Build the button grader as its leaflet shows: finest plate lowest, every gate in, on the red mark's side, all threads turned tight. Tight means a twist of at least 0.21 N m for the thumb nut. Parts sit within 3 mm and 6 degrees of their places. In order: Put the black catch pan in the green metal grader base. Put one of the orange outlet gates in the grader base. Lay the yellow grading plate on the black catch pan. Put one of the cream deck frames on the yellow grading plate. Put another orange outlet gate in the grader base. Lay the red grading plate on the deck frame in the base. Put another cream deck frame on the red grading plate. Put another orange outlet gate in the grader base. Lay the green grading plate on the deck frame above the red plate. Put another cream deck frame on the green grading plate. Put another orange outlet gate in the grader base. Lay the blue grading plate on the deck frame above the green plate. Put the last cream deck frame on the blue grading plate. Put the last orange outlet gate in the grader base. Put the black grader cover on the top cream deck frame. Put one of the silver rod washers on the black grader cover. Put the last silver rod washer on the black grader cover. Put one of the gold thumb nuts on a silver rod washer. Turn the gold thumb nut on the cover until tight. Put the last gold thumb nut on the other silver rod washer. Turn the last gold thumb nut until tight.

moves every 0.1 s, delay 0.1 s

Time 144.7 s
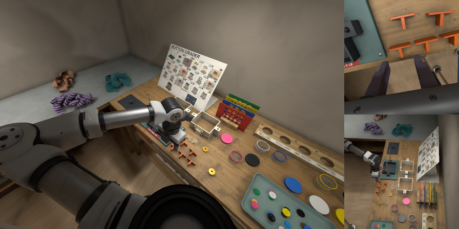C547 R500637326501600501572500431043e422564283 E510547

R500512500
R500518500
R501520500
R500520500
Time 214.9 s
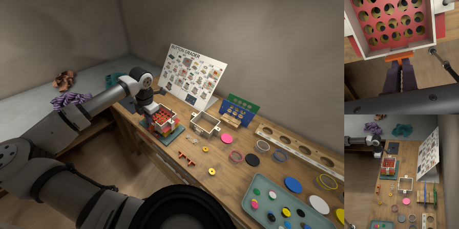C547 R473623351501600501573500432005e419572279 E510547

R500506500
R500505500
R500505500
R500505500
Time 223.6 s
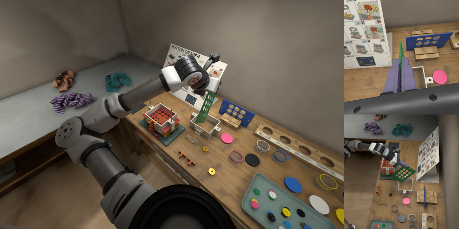C547 R536587366557559558580476445003e429590297 E510547

R437496495490479462500
R437496495489481461500
R437495496489484460500
R437495495488487459500
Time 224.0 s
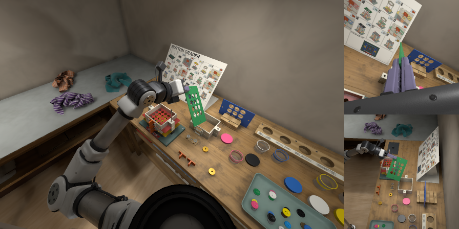C547 R509584364566533568563427474003e426621269 E510547

R436496495487490459500
R436496495487492458500
R445506495489495464500
R460522497491497473500
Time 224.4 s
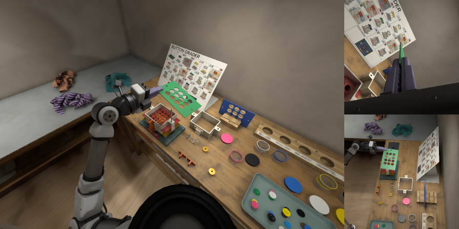C547 R483584361568505573513401494003e438642252 E510547

R477530499494498484500
R492530500
R499523500
R501515500
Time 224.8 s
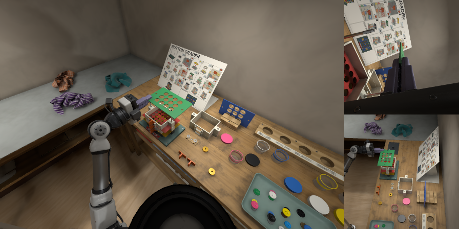C547 R477595361567499574499400499003e449652247 E510547

R500508500
hold
R500501500
hold
hold
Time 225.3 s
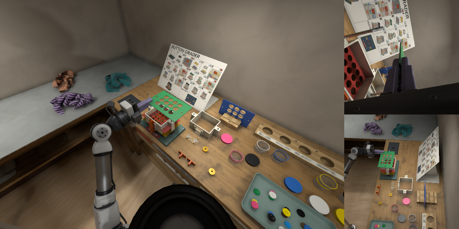C547 R477597361567499574500400499003e450653247 E510547

R499500501
R496500504
R491501509
R484502515
R479504520
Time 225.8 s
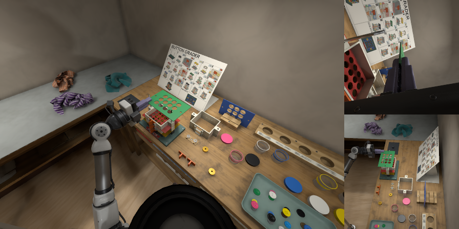C547 R474598363567499574500400499003e448651249 E510547

R480506518
R486507513
R491505508
R495503505501500500500
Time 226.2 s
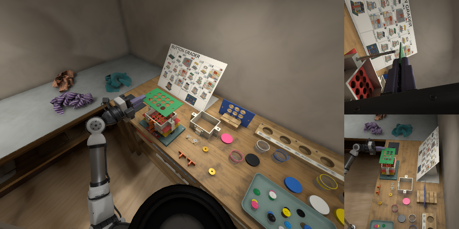C547 R467600369568499574500400499003e445648252 E510547

hold
R500501501
R500500500
hold
hold
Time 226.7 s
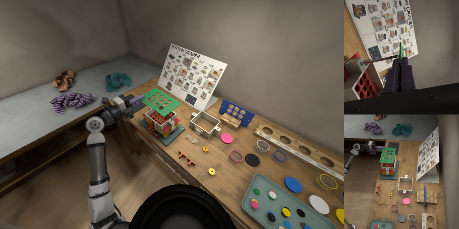C547 R466601371567499574500400498003e445648253 E510547

R500501500
R500504500
R500506500499500499500
R500506500
R500505499
